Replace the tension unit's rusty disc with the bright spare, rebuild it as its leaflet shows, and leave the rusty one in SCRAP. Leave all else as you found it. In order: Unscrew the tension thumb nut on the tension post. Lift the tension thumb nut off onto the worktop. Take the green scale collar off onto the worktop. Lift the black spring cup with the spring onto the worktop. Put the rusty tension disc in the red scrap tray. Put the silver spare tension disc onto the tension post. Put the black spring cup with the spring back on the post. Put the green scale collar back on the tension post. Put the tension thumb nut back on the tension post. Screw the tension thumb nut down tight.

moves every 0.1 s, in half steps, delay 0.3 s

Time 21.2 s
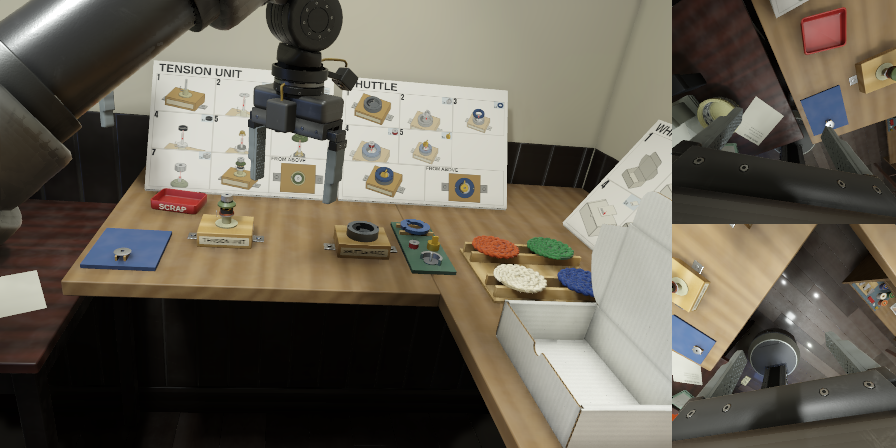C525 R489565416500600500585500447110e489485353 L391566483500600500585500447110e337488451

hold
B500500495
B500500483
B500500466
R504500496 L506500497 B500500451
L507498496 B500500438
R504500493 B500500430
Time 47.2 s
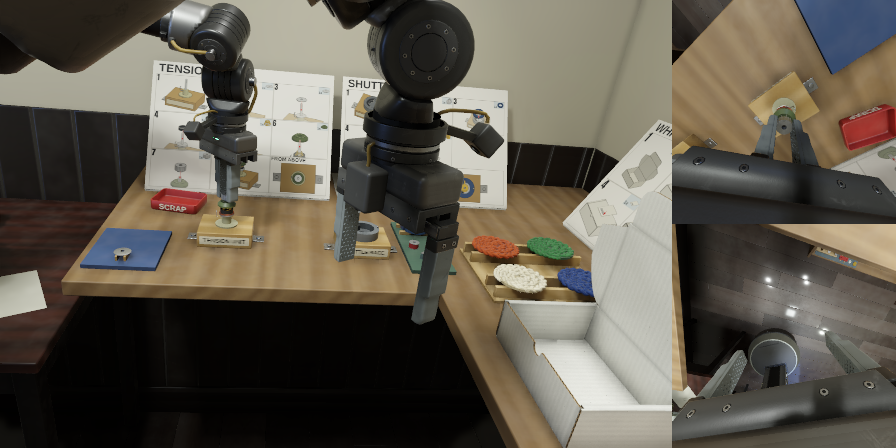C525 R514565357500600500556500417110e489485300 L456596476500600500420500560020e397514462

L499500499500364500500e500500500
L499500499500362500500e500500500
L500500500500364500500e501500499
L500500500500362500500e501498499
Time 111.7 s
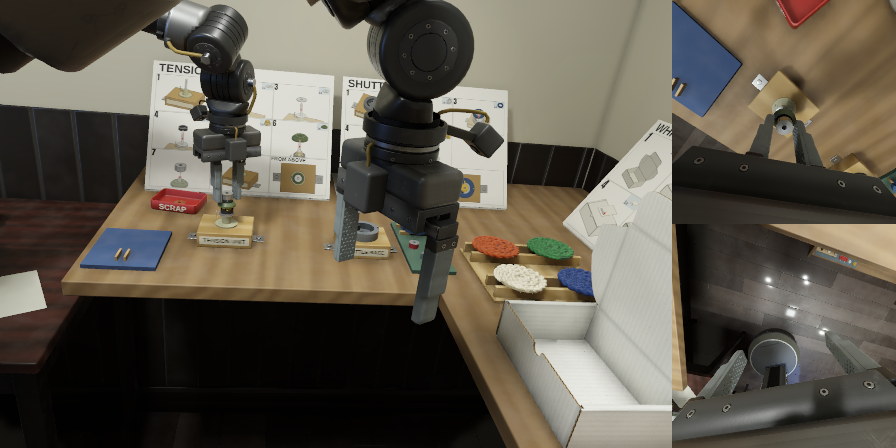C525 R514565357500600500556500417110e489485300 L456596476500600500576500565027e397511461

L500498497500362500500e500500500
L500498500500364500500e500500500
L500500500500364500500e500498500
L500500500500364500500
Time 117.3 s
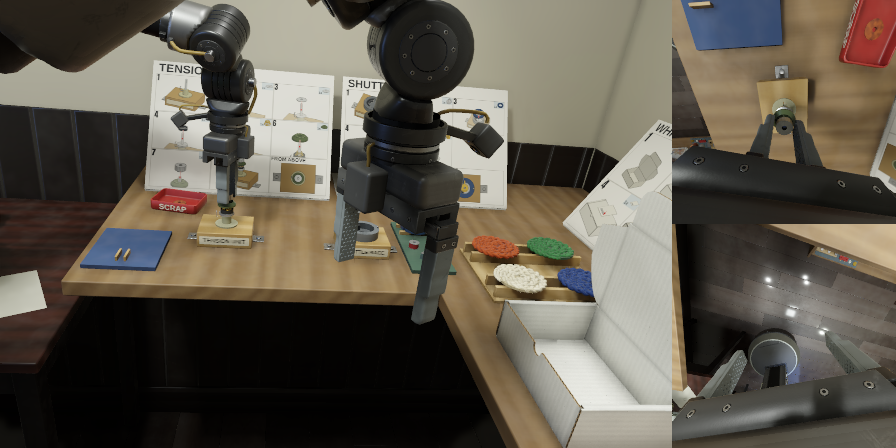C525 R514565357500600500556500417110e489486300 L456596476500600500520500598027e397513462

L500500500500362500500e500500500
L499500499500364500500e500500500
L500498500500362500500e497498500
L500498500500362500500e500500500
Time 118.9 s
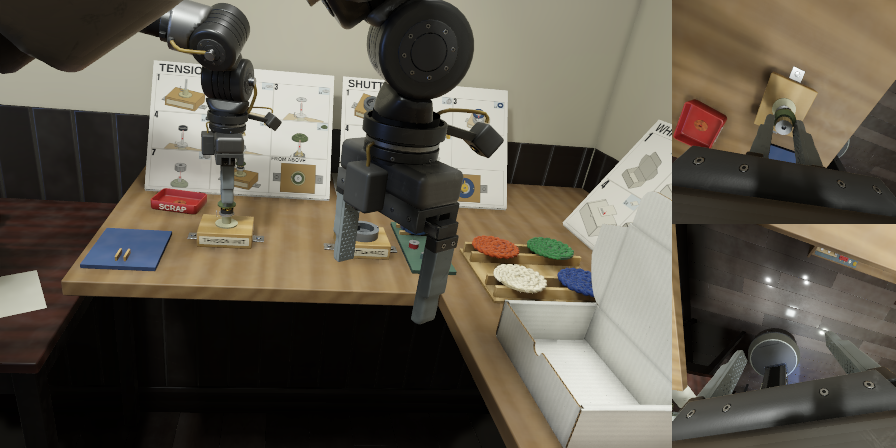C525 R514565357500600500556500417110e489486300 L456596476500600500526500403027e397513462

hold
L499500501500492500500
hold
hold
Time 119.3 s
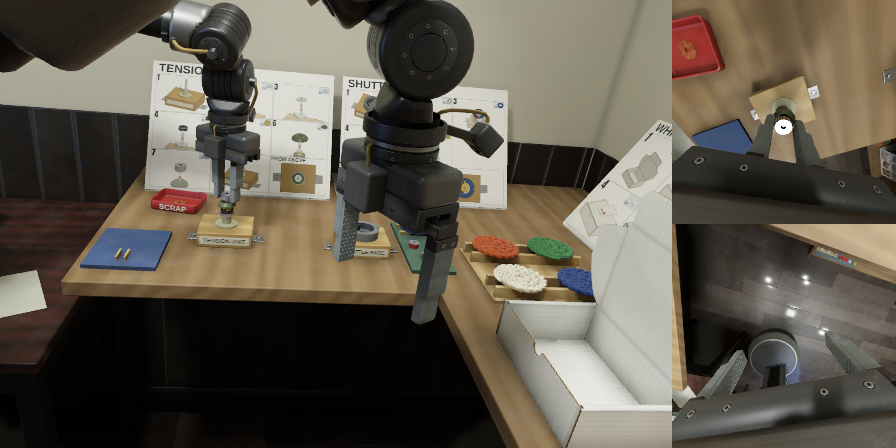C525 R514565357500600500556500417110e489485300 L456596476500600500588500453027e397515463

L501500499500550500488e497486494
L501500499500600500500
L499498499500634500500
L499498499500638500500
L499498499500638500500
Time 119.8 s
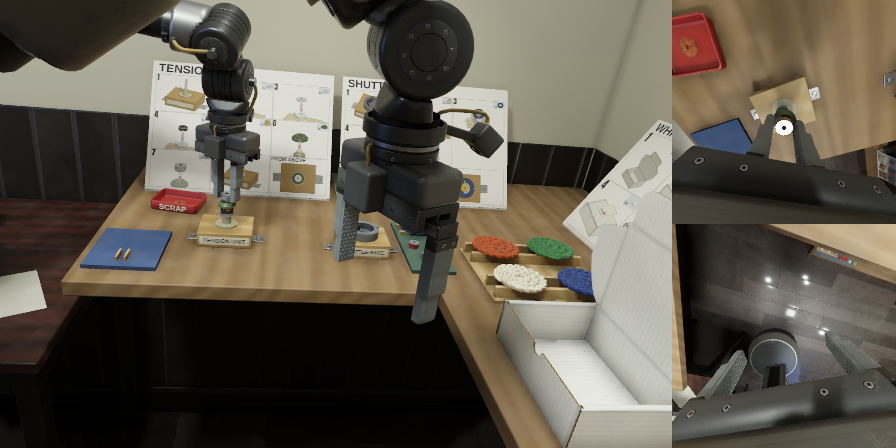C525 R514565357500600500556500417110e489485300 L456596476500600500585500448027e397515463

L499498499500638500500e499488496
L499498499500638500492e501496499
L499498499500638500500
L499498499500638500500e504500499
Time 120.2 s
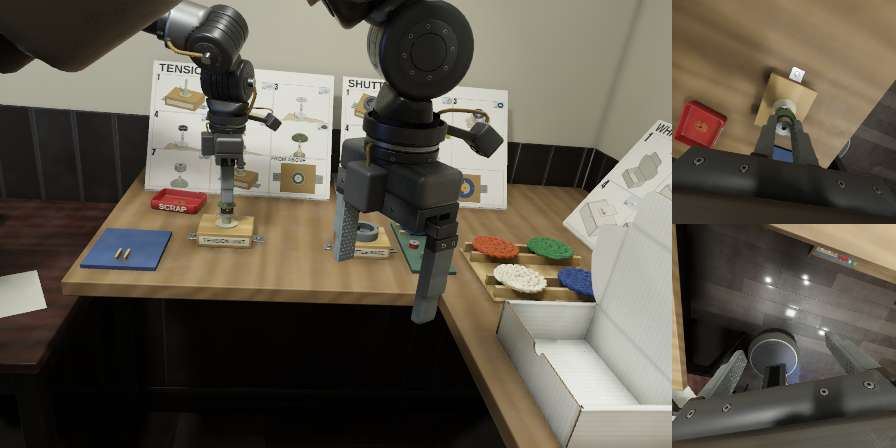C525 R514565357500600500556500417110e489486300 L456596476500600500525500403021e397510461

L499498499500638500500e500500500
L499498499500638500500e501506501
L499498499500638500500e501500499
L499498499500638500500e500500500
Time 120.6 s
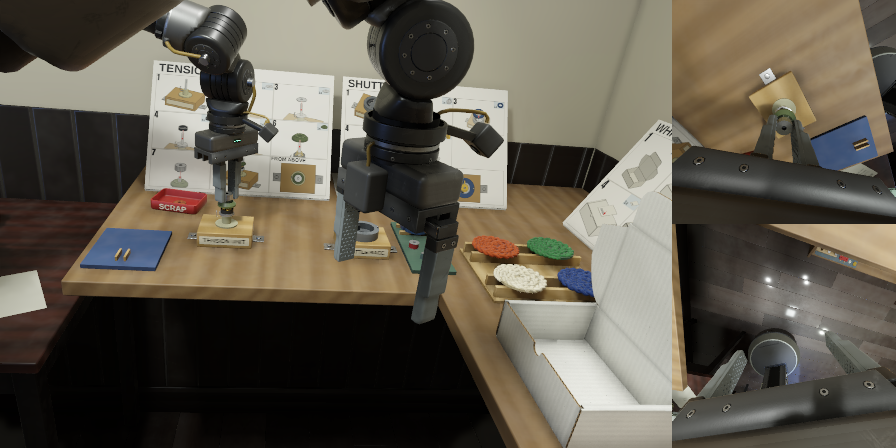C525 R514565357500600500556500417110e489485300 L456596476500600500431500428021e397509461

L499498499500636500500e500498500
L499498499500638500500e501502501
L499498499500638500500e500500500
L499498499500638500500e500500500
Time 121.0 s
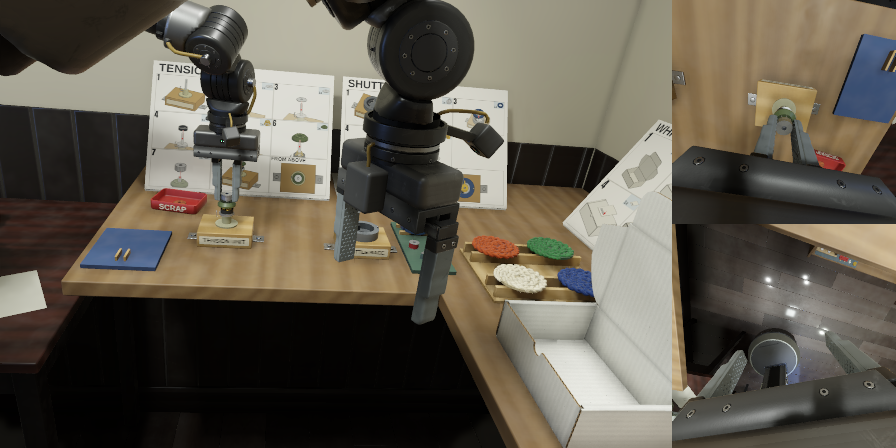C525 R514565357500600500556500417110e489486300 L456596476500600500400500508021e397510461

L499498499500638500500e500500500
L499498499500636500500e500502500
L499498499500636500500e500500500
L499498499500638500500e500500500
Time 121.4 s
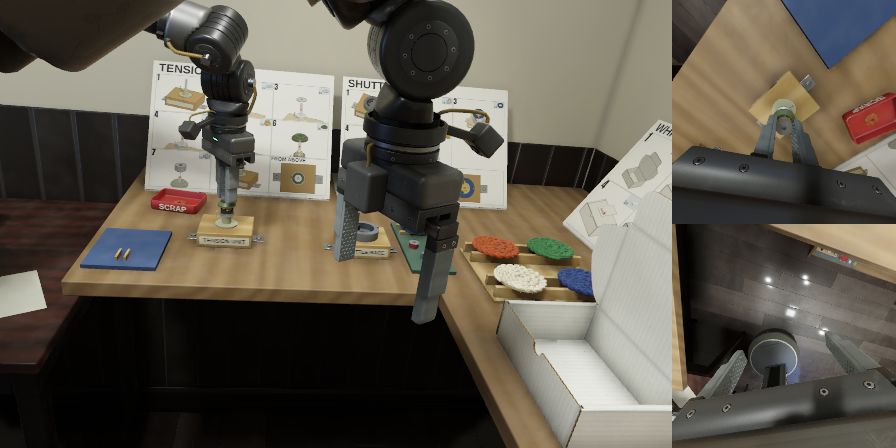C525 R514565357500600500556500417110e489485300 L456596476500600500445500584021e397510461

L499498499500638500500e500498500
L499498499500636500500e499498499
L499498499500622500510e500500500
L499498499500540500506
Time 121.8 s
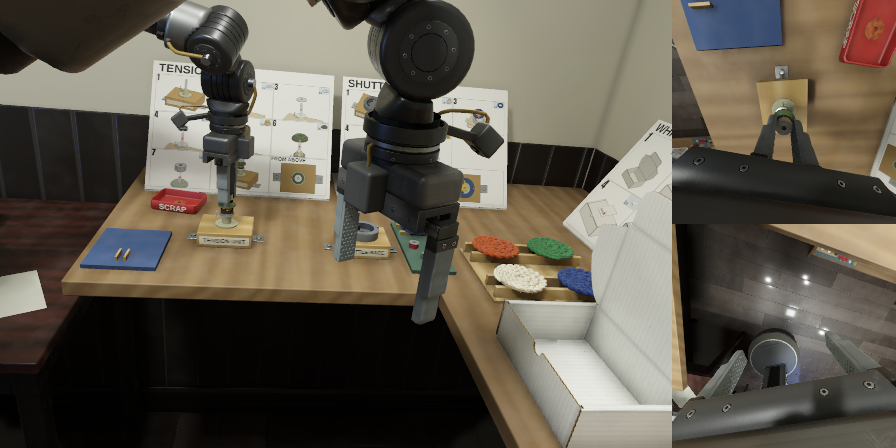C525 R514565357500600500556500417110e489485300 L456596476500600500531500595021e397510461

L499498499500444500500
L500500500500380500500
L500500500500364500500e501518507
L501500501500364500500e501506501
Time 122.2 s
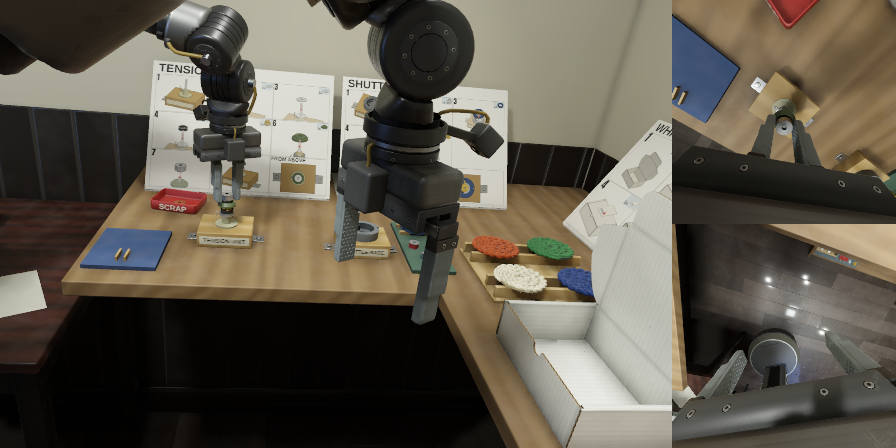C525 R514565357500600500556500417110e489485300 L456596476500600500585500553031e397510461

L500500500500362500500
L499498499500362500500e499500501
L499500499500362500500e496498501
L500498500500362500500e499494499
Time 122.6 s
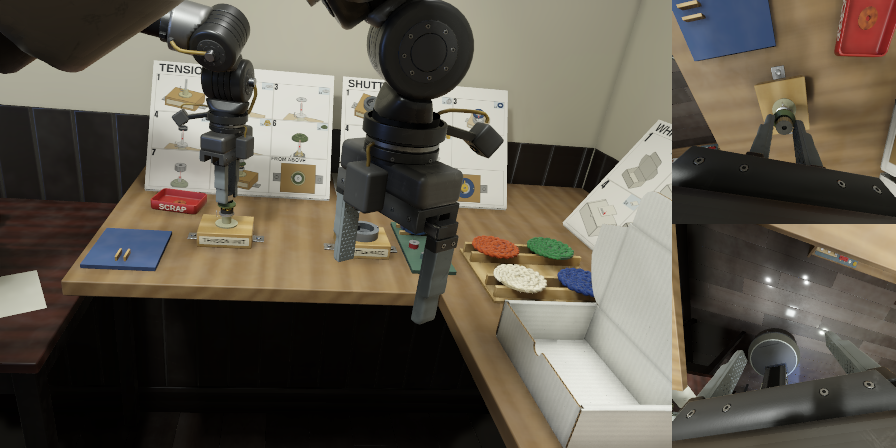C525 R514565357500600500556500417110e489486300 L456596476500600500519500598027e397513462

L500500500500364500500e500500500
L500500500500364500500e501498499
L500500500500362500500e500500500
L500498500500362500500e500500500
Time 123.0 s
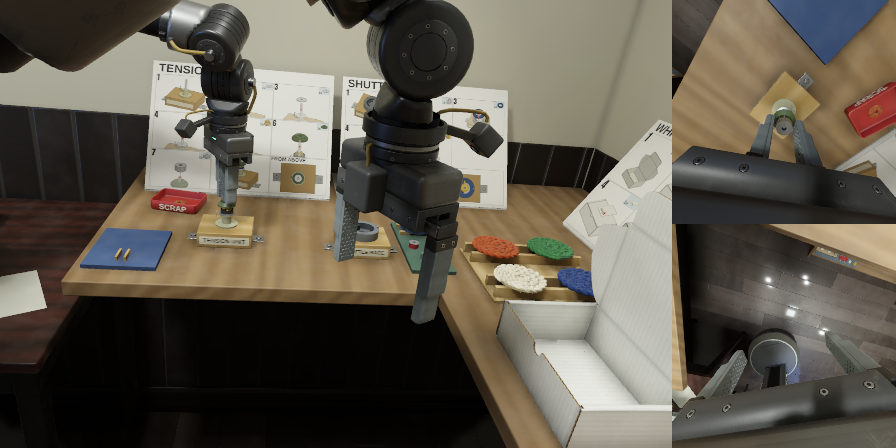C525 R514565357500600500556500417110e489486300 L456596476500600500435500576027e397513462

L500498500500362500500e501498499
L500500500500362500500e501498499
L499500499500362500500e503502500
L499500499500362500500e500500500
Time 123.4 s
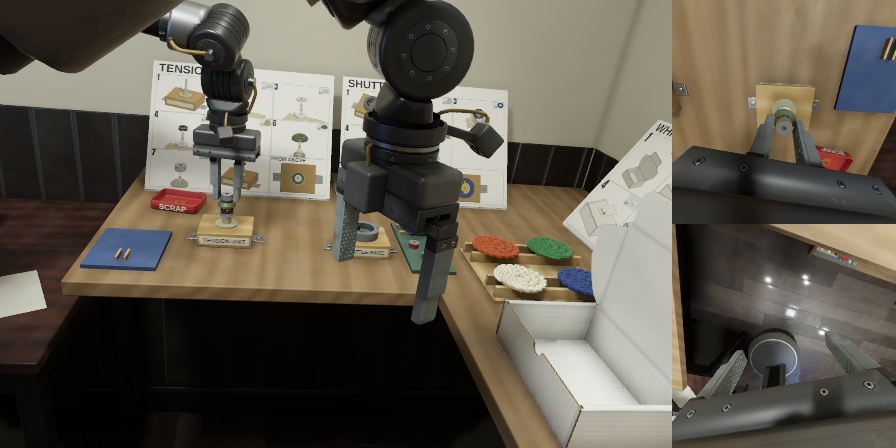C525 R514565357500600500556500417110e489486300 L456596476500600500400500508027e397513462

L500500500500362500500e501498499
L500498500500362500500e501498499
L500498500500362500500e500500500
L500500500500364500500e500502500
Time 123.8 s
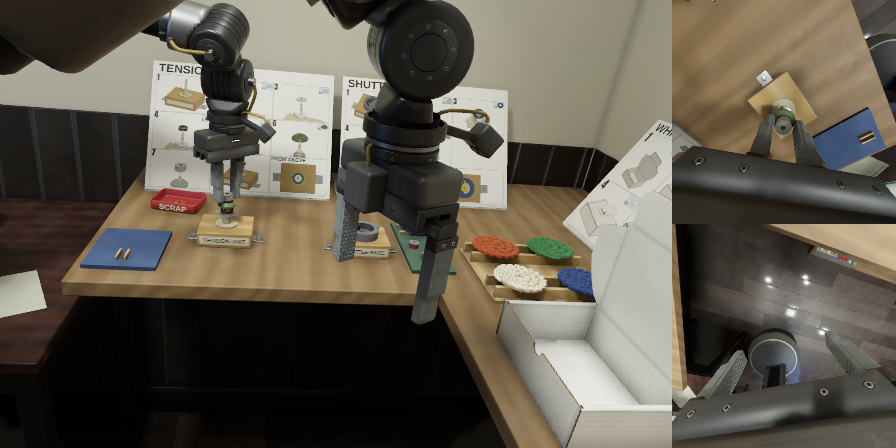C525 R514565357500600500556500417110e489486300 L456596476500600500440500420027e397513462

L500500500500364500500e499504501
L500500500500364500500e499504501
L497500500500370500500
L499500501500412500500e499502501
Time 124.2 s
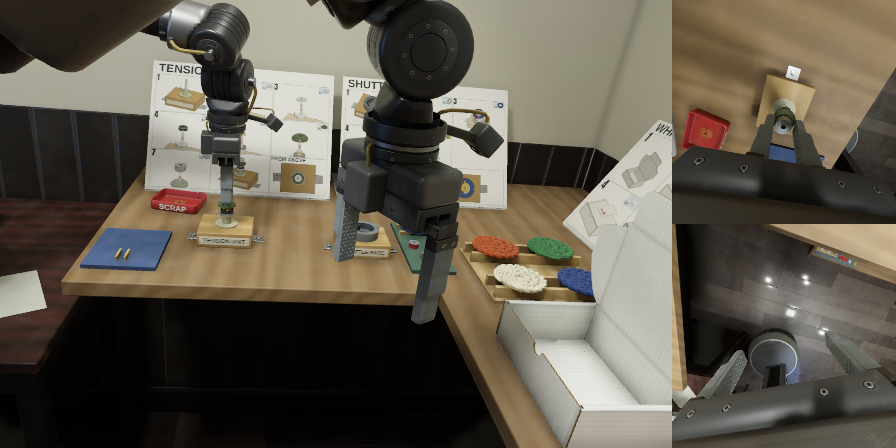C525 R514565357500600500556500417110e489486300 L456596476500600500526500403027e397513462

L500500500499460499500
hold
L500498497500500500500
hold
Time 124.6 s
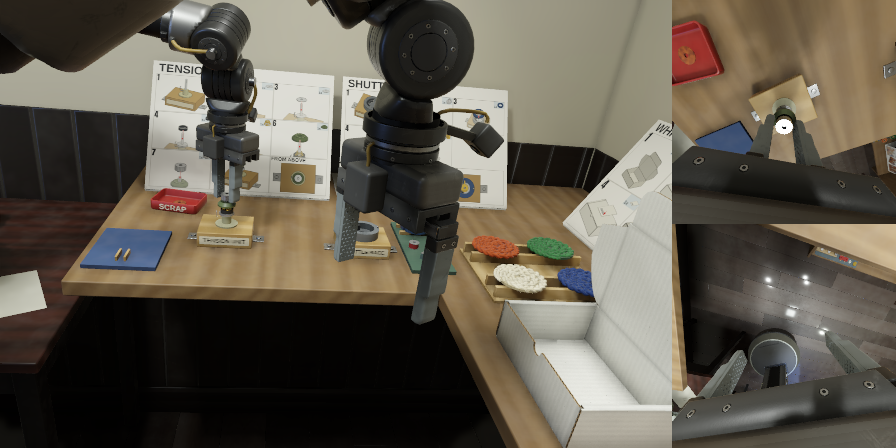C525 R514565357500600500556500417110e489486300 L456596476500600500587500451027e397515463

hold
L500500500500550500488
L500500500500600500500
L500500500500634500500
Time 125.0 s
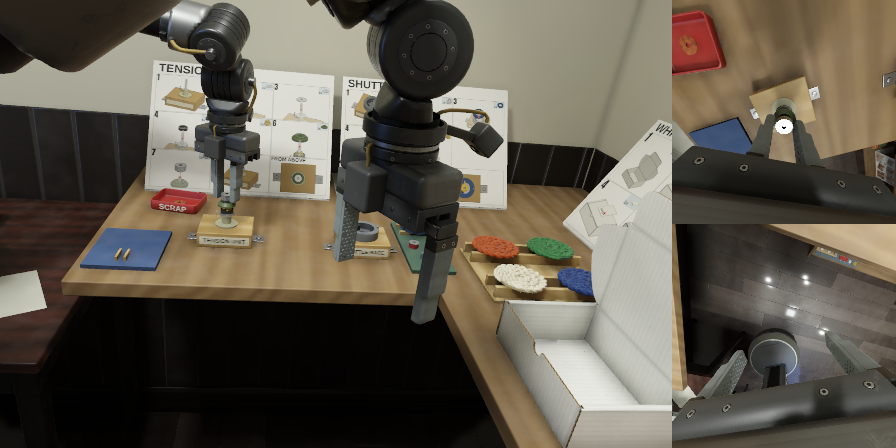C525 R514565357500600500556500417110e489486300 L456596476500600500589500454027e397514463

L500500500500636500500
L500500500500636500500
L500500500500636500500e500488494
L500500500500638500492e500500500
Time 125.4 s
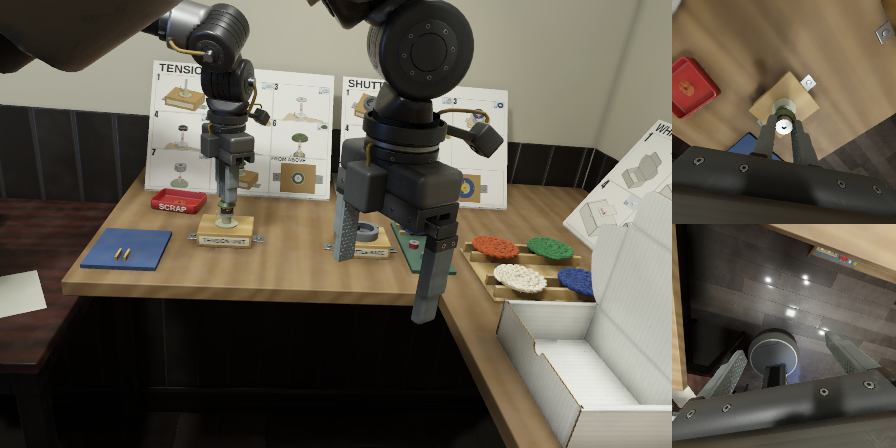C525 R514565357500600500556500417110e489486300 L456596476500600500564500423022e397512462

L499500499500638500500
L500500497500636500500e501498499
L500500497500636500500e503502500
L500500497500638500500e501504501
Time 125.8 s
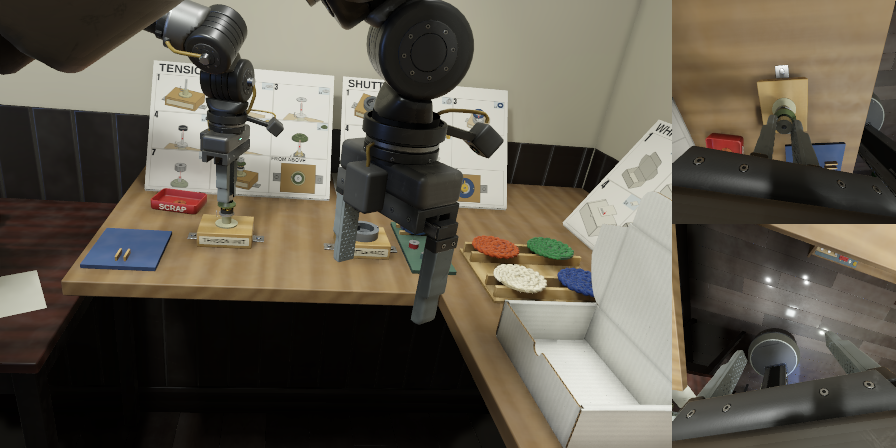C525 R514565357500600500556500417110e489486300 L456596476500600500469500405021e397510461

L500500497500640500500e501504501
L500500497500638500500e500500500
L500500497500638500500e501504501
L499500499500636500500
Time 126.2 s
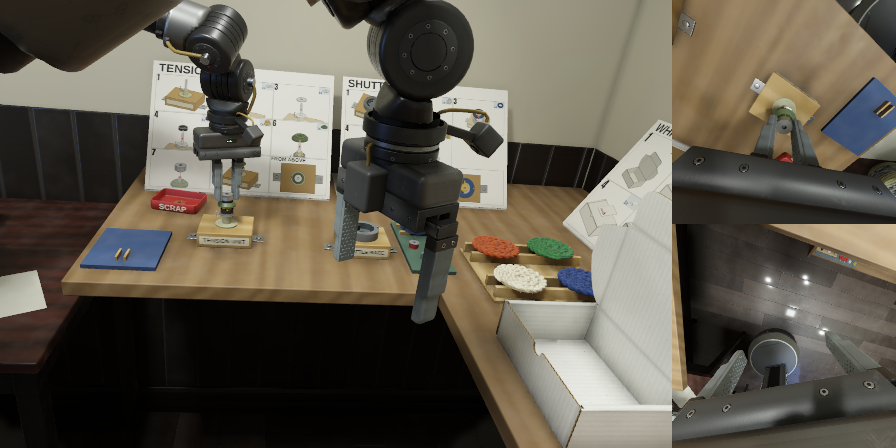C525 R514565357500600500556500417110e489486300 L456596476500600500406500465021e397509461

L499500499500636500500e500500500
L499500499500636500500e500500500
L499500499500638500500e500506503
L499500499500636500500e501502501
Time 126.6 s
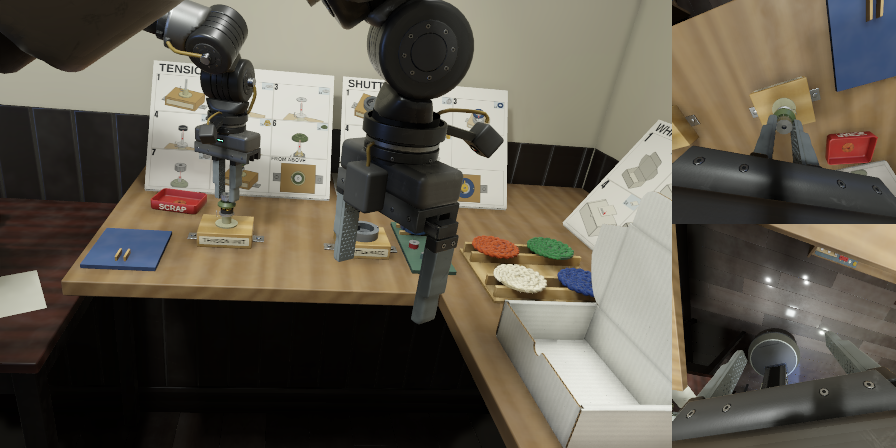C525 R514565357500600500556500417110e489486300 L456596476500600500414500552021e397509461

L499500499500638500500e501504501
L499500499500638500500e503502500
L499500499500638500500e500502500
L499500499500638500500e500500500
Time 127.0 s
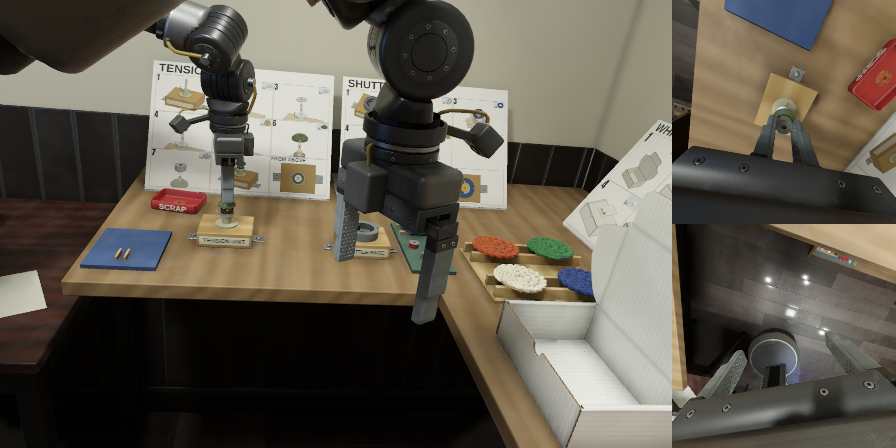C525 R514565357500600500556500417110e489486300 L456596476500600500486500599021e397510461

L499500499500620500510e500500500
L499500499500538500506
L499500499500444500500
L500500500500382500500
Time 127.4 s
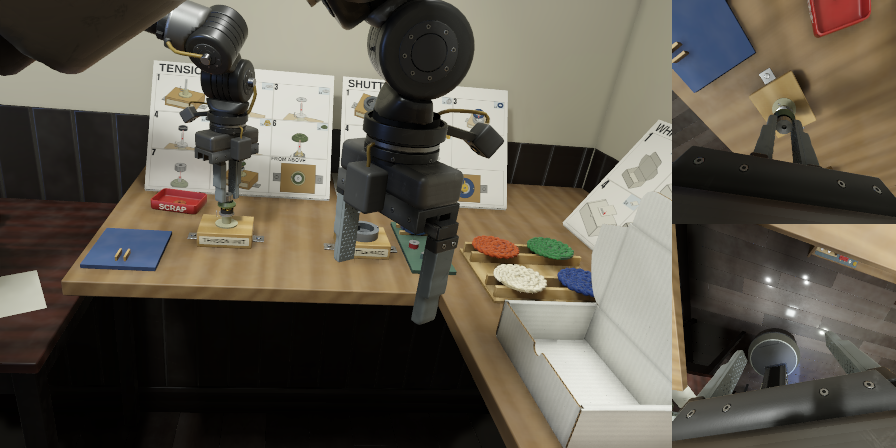C525 R514565357500600500556500417110e489486300 L456596476500600500569500572021e397510461

L499500501500364500500e500516508
L500500503500362500500e500506503
L500500500500362500500
L500498500500362500500e501500499
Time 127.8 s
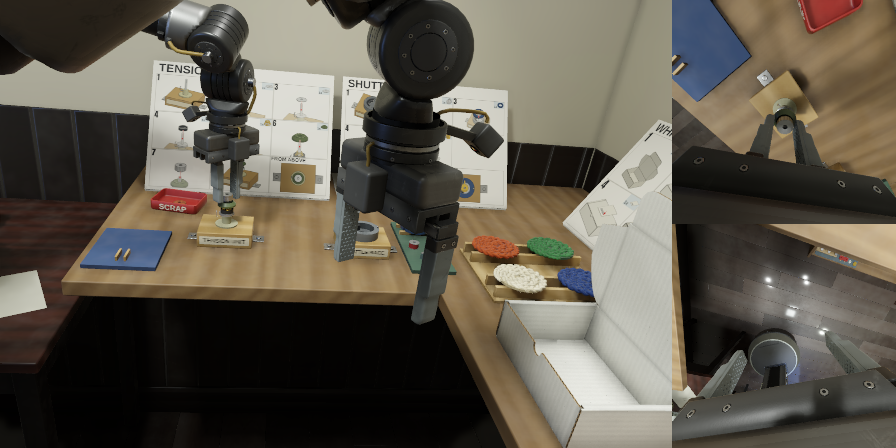C525 R514565357500600500556500417110e489486300 L456596475500600500560500580027e397512462

L499498499500362500500e501496499
L500498500501362501500e500496497
L499500499500362500500e501502501
L500500500500362500500e501498499
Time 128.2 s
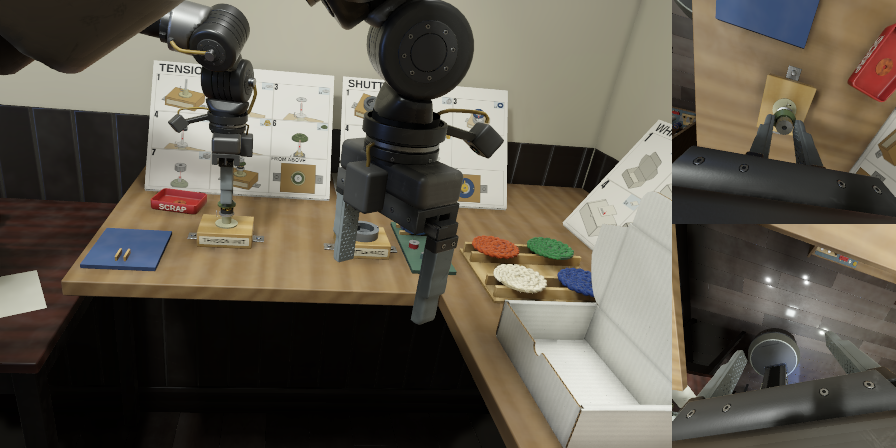C525 R514565357500600500556500417110e489486300 L456596476500600500475501597027e397514463

L500500500500364500500e501498499
L500500500500364500500e501500499
L500500500500362500500e500502500
L500500500500362500500e499502501
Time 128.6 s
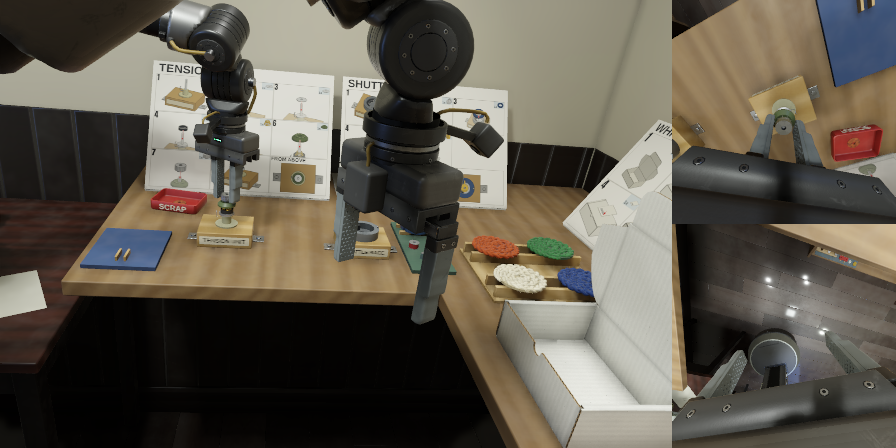C525 R514565357500600500556500417110e489486300 L456596476500600500409500540027e397513462

L500498500500364500500e500500500
L499500499500362500500e500498500
L499498499500362500500e500500500
L500498500500362500500e500500500
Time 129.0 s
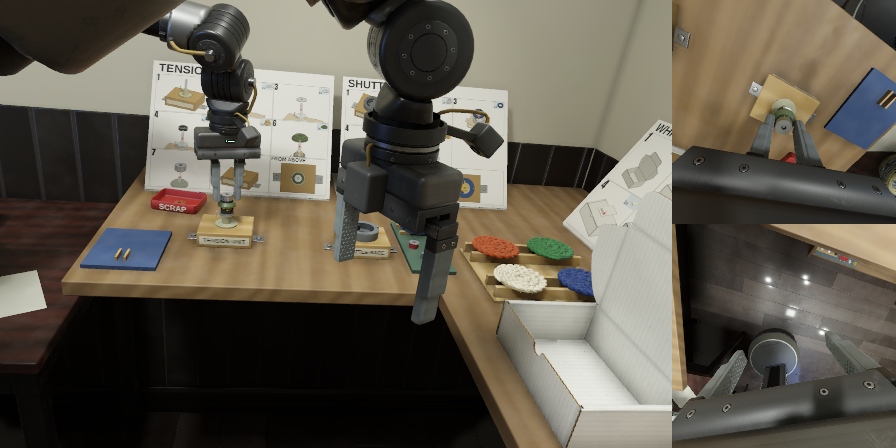C525 R514565357500600500556500417110e489486300 L456596476500600500411500454027e397513462

L500500500500362500500e500500500
L500500500500362500500e501498499
L499500499500362500500e500502500
L500500500500362500500
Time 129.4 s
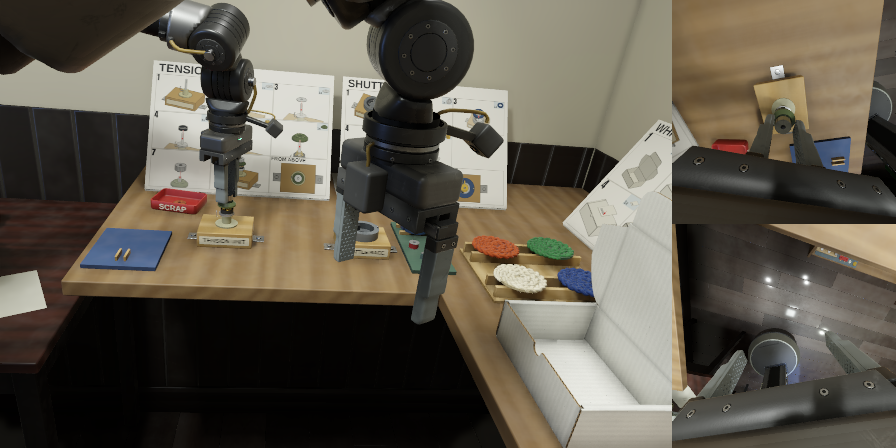C525 R514565357500600500556500417110e489486300 L456596476500600500469500405027e397513462

L500500500500370500500e500508503
L500500500500412500500
hold
hold
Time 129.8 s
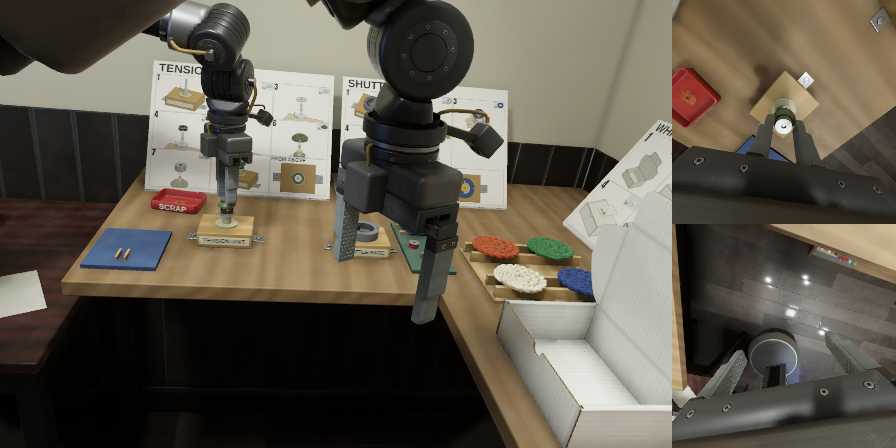C525 R514565357500600500556500417110e489486300 L456596476500600500565500424027e397514462

hold
hold
L499500501500500500488
hold
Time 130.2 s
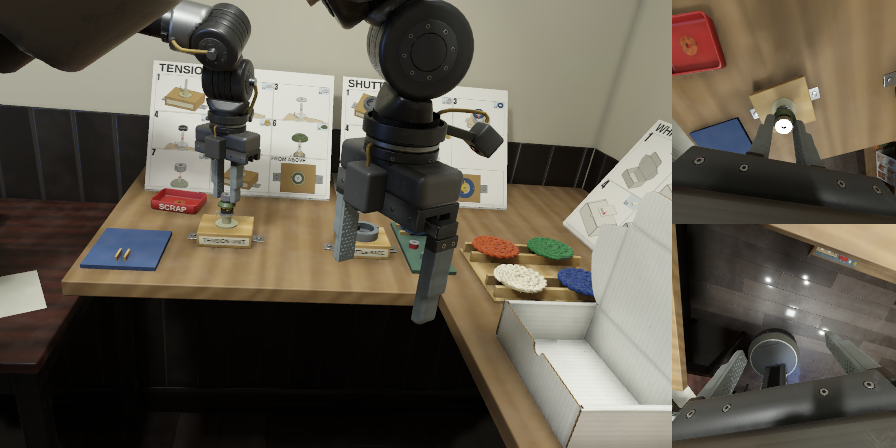C525 R514565357500600500556500417110e489486300 L456596476500600500589500454027e397515463

hold
hold
L500500500500524500492
L500500500500566500500e499482493
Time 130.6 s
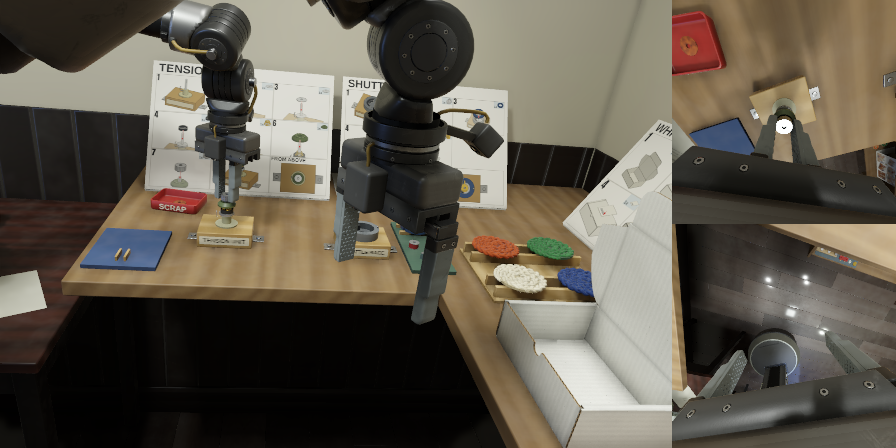C525 R514565357500600500556500417110e489486300 L456596476500600500589500454021e397515463

L500500500500602500500
L499500499500620500504
L499498499500620500500
L499498499500622500500
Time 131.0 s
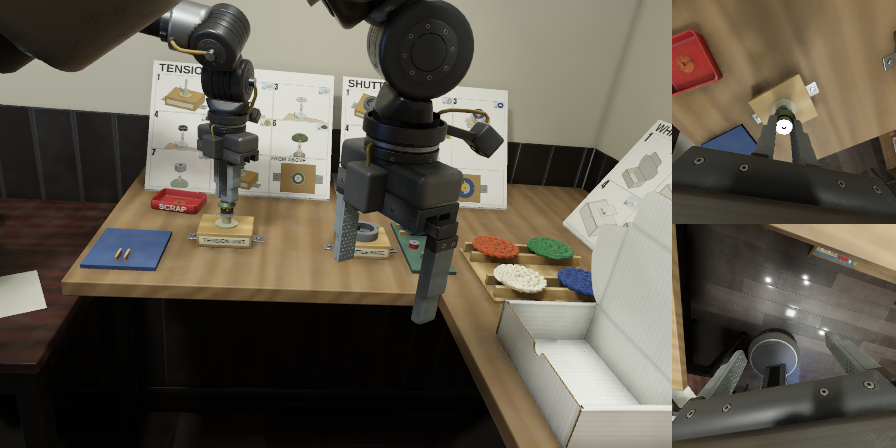C525 R514565357500600500556500417110e489486300 L456596476500600500574500433020e397514462

L499498499500622500500e500494497
L499498499500622500500e503502500
L499498499500622500500e501504501
L499498499500622500500e503502500
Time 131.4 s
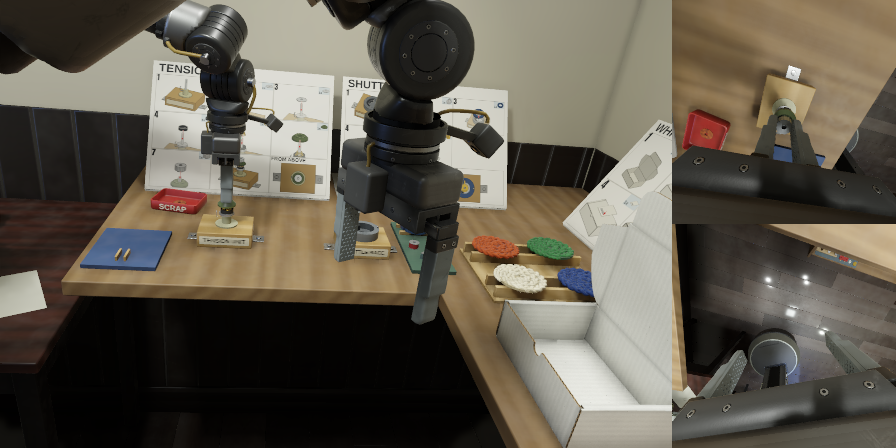C525 R514565357500600500556500417110e489486300 L456596476500600500504500400020e397509461

L499498499500622500500
L499498499500622500500e501498499
L499498499500622500500e501498499
L499498499500622500500e501504501
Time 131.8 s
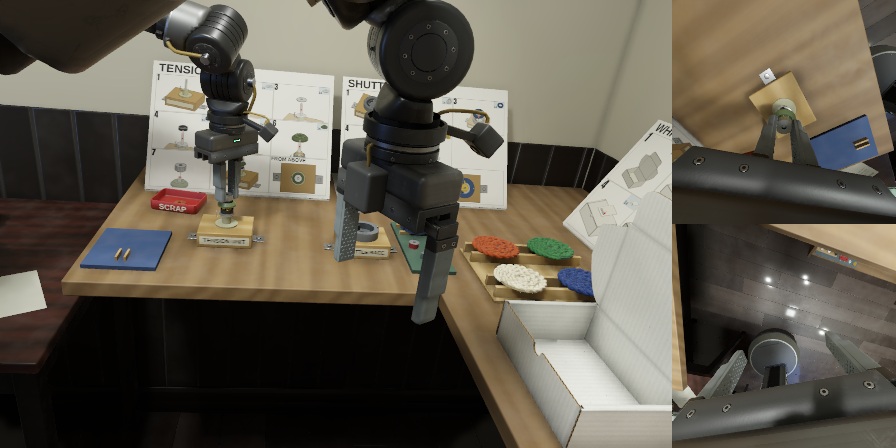C525 R514565357500600500556500417110e489486300 L456596476500600500431500427020e397510461

L499498499500622500500
L499498499500622500500e500500500
L499498499500622500500e501504501
L499498499500622500500
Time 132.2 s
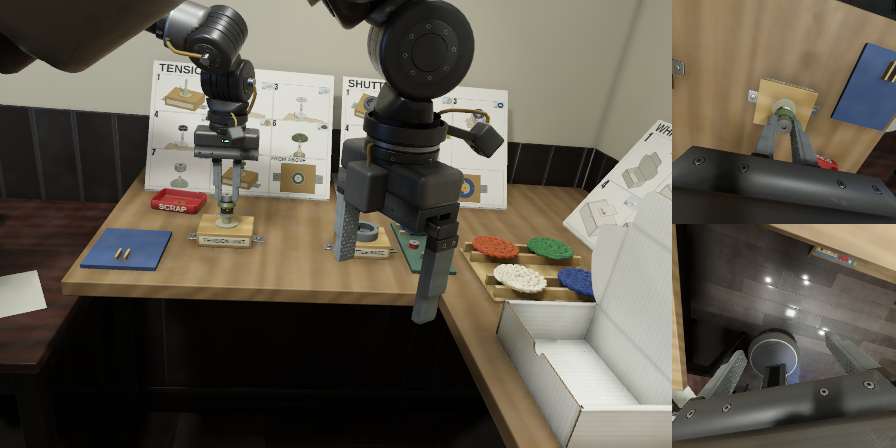C525 R514565357500600500556500417110e489486300 L456596476500600500400500499020e397509461

L499498499500622500500e500500500
L499498499500622500500e499502501
L499498499500622500500
L499498499500622500500e500500500
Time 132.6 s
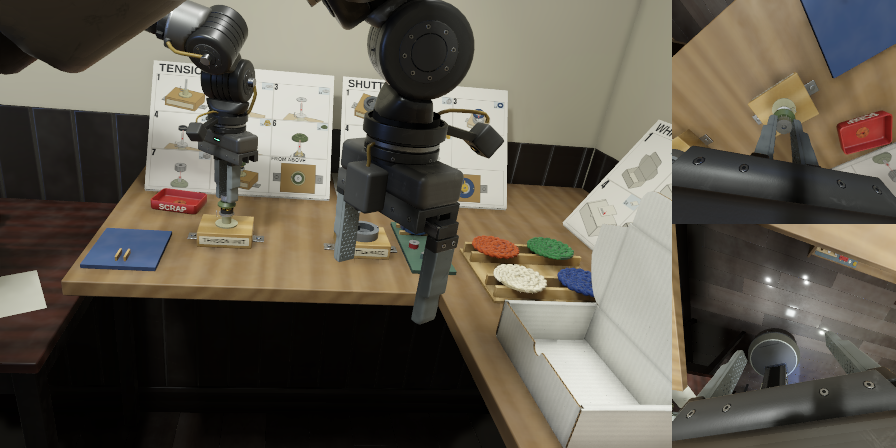C525 R514565357500600500556500417110e489486300 L456596476500600500430500571020e397509460

L499498499500608500500
L499498499500588500500e498506504
L499498499500570500500
L499498499500562500500
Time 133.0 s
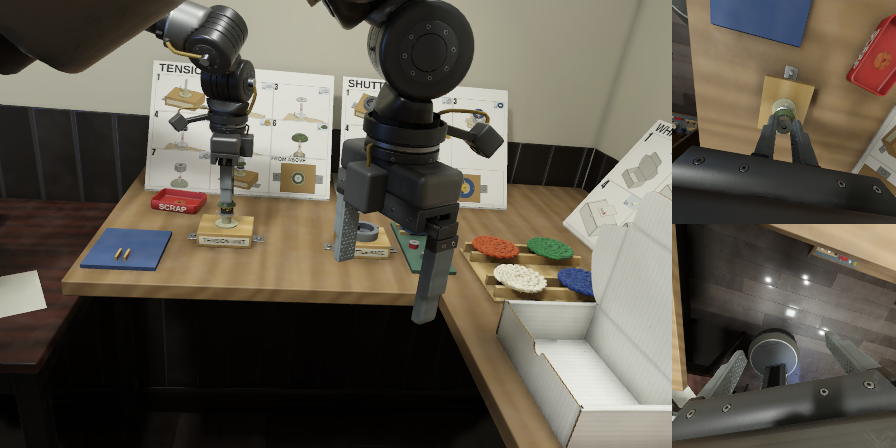C525 R514565357500600500556500417110e489486300 L456596476500600500502500600020e397509460

L499498499500560500500e500500500
L499498499500558500500
L499498499500558500500e500504503
L499498499500560500500
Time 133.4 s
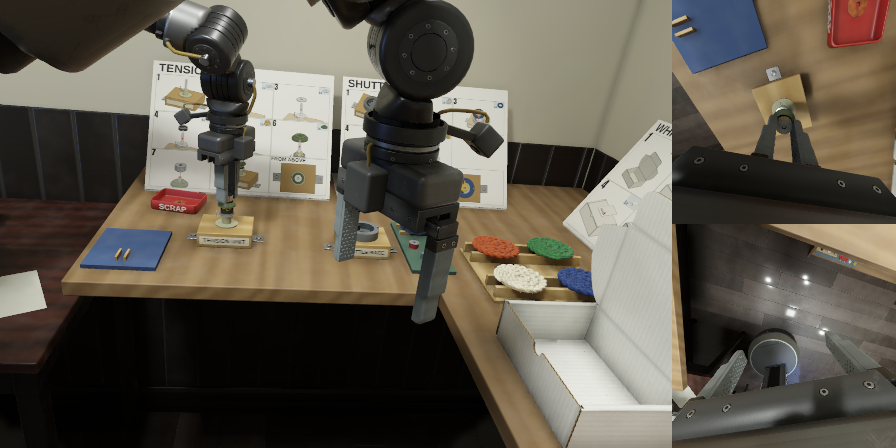C525 R514565357500600500556500417110e489486300 L456596476500600500547500588020e397509460

L499498499500560500500e500504503
L499498499500560500500
L499498499500560500500
L499498499500560500500
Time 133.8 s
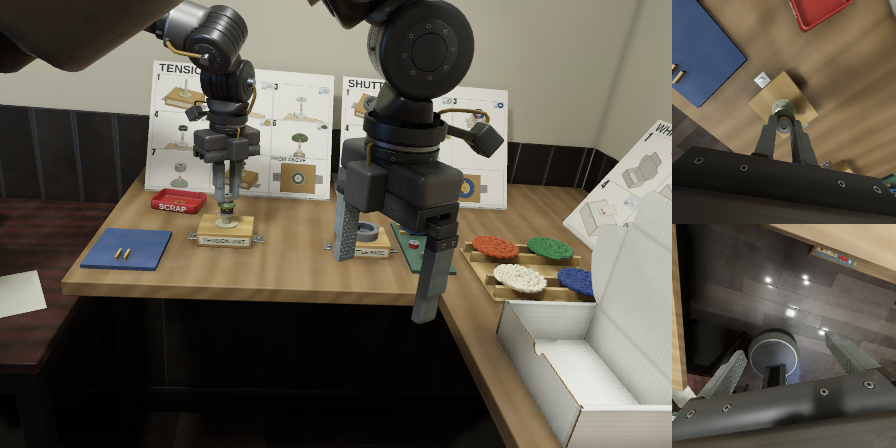C525 R514565357500600500556500417110e489485300 L456596476500600500574500568020e397509461

L499498499500560500500
L499498499500560500500
L499498499500554500500
L499498499500540500500
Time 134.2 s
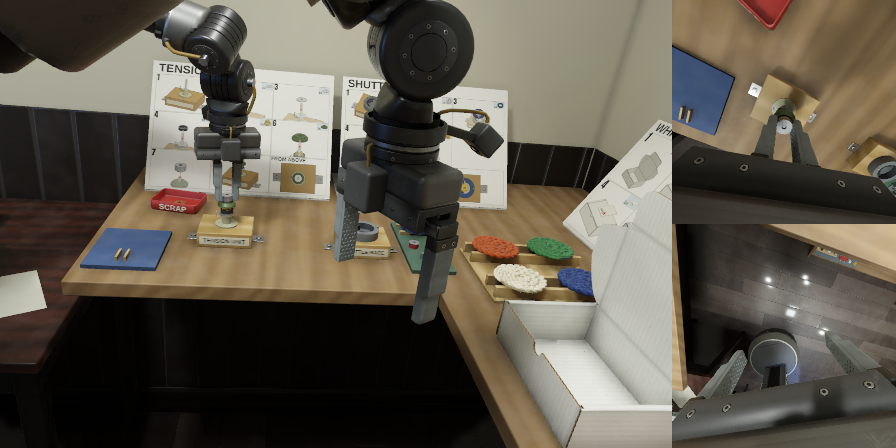C525 R514565357500600500556500417110e489485300 L456596476500600500596500530020e397509460

L499498499500526500500
L500500500500492500500
hold
hold
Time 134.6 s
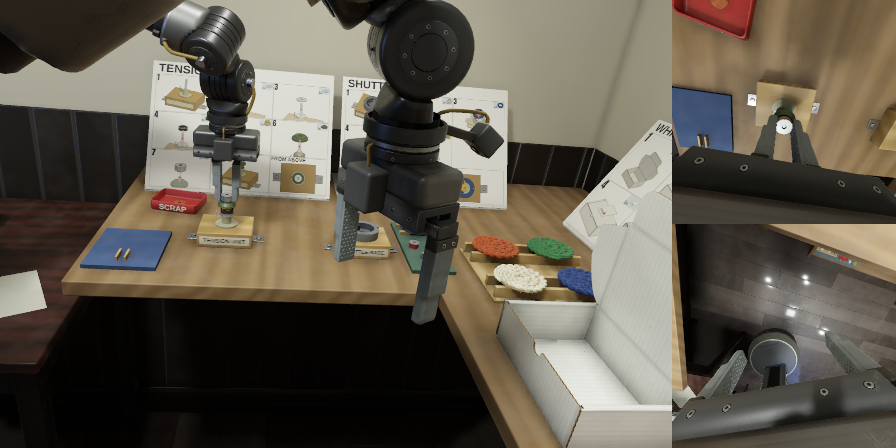C525 R514565357500600500556500417110e489486300 L456596476500600500600500498020e397507459

hold
hold
L500500500500498500520
hold
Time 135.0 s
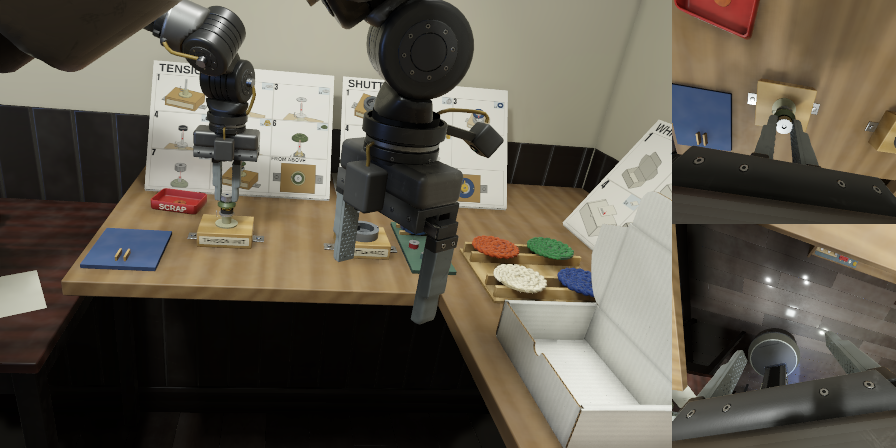C525 R514565357500600500556500417110e489485300 L456596476500600500600500503020e397507459

hold
hold
L500492500500500500530
L499480499
L500458500
